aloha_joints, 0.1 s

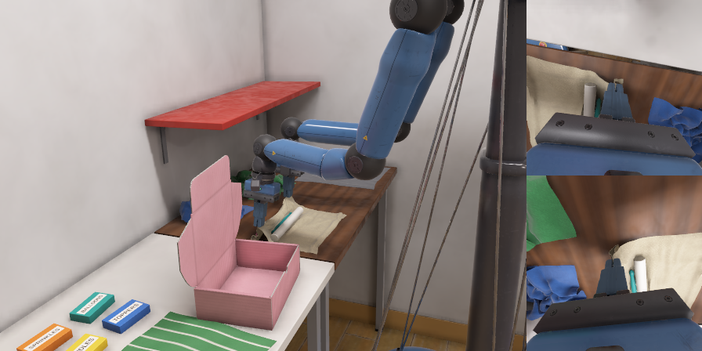R joints -12 13 82 -1 -90 -79, 531 -126 66, 9 0 -100, -100 -1 -9, 2. L joints -16 13 82 -8 -92 -74, 521 124 63, 9 13 -99, 100 0 9, 2. Torso joints 776. Base. Camera -91 1332 642, 42 -86 -31, -90 -42 -5
[-0.278, 0.227, 1.423, -0.146, -1.597, -1.292, 0.02, -0.205, 0.233, 1.428, -0.018, -1.569, -1.373, 0.02, 0.776, 0.000, 0.000, 0.000]

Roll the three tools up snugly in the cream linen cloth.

[-0.278, 0.217, 1.463, -0.143, -1.602, -1.293, 0.00, -0.209, 0.222, 1.463, -0.023, -1.571, -1.369, 0.00, 0.776, 0.000, 0.000, 0.000]
